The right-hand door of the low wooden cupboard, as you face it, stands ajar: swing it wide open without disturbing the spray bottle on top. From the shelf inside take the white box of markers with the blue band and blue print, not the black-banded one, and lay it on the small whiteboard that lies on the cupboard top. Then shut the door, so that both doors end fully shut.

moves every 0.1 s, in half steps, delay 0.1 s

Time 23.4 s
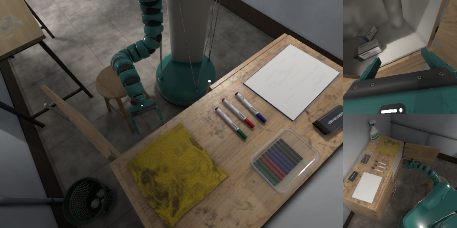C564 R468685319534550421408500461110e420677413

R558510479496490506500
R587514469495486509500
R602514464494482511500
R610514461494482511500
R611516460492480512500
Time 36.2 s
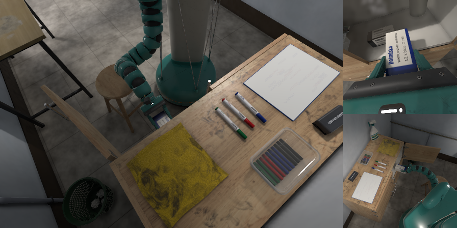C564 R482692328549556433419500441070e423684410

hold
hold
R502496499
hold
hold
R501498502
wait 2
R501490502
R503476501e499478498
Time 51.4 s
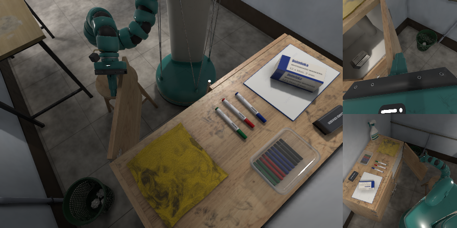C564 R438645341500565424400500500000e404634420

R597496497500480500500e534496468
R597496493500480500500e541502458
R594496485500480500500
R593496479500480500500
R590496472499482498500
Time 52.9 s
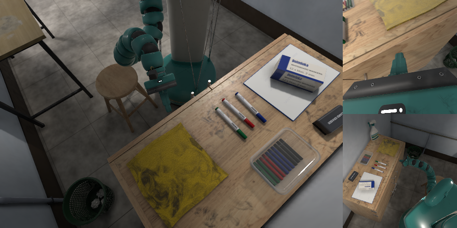C564 R491647323528559424406500466000e438644395

R506500498497500499500
hold
hold
hold
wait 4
R492486517
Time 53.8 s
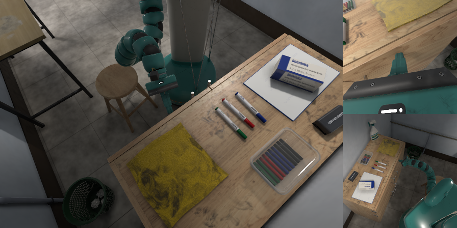C564 R492648321528558423406500466000e439645395

R481468532
R477444538502502499500e466448512
R482424538502504499540e474424509
R484408539500506500540e481416506
R485402541498506501540e486414504
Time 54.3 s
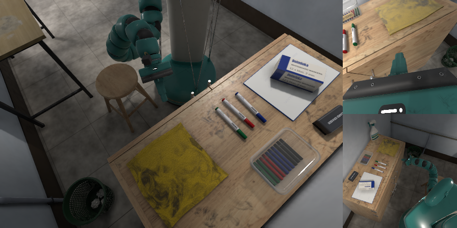C564 R487635329527558423405501468000e433635397

R489414535500504500540e492426501
R493438525501504502540e497444508
R498468512500502500540
R501486506500502500540
R501498502500500500540
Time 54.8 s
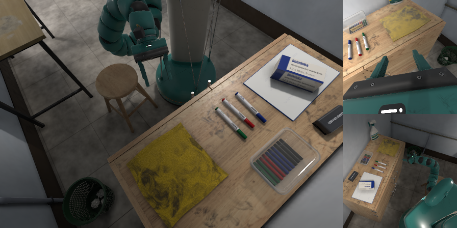C564 R484619336524557422404501471078e431619399

R503498501501500502524
hold
hold
hold
hold
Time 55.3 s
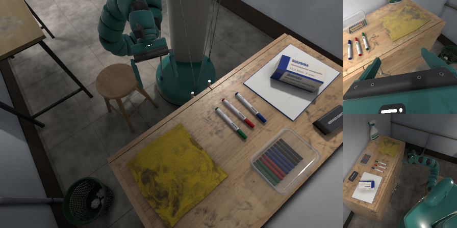C564 R484619336524558422404500471110e431618398

hold
hold
hold
hold
hold
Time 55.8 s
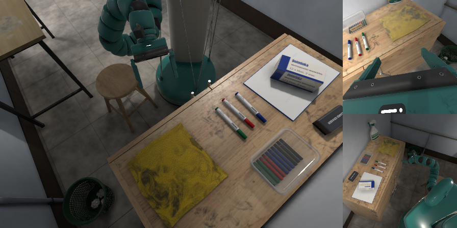C564 R484619336524558422404500471110e431618398

done
